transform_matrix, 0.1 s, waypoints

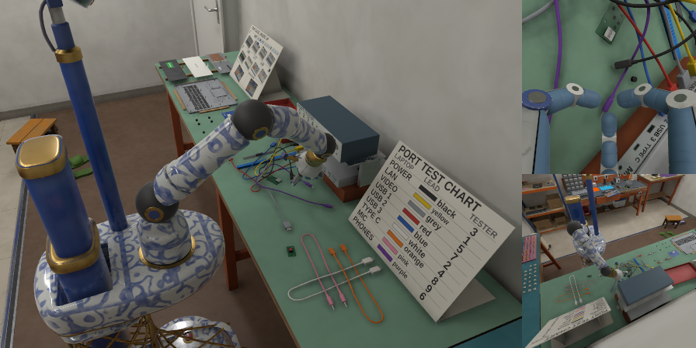R 561 177 862, 0 57 -82, 86 41 29, 21, tips 0 -19 133, 16 9 133, -16 9 133. Base. Camera 26 -916 1722, 27 77 -57, 94 -35 -3
matrix: -0.504 0.864 0.004 0.561 0.709 0.411 0.574 0.177 0.494 0.292 -0.819 0.862; gripper: 0.021; thumb: 0.000 -0.019 0.133; index: 0.016 0.009 0.133; middle: -0.016 0.009 0.133
base: 0.000 0.000 0.000

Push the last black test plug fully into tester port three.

matrix: -0.255 0.944 0.211 0.552 0.811 0.090 0.578 0.197 0.527 0.319 -0.788 0.857; thumb: 0.000 -0.018 0.133
base: 0.000 0.000 -0.001
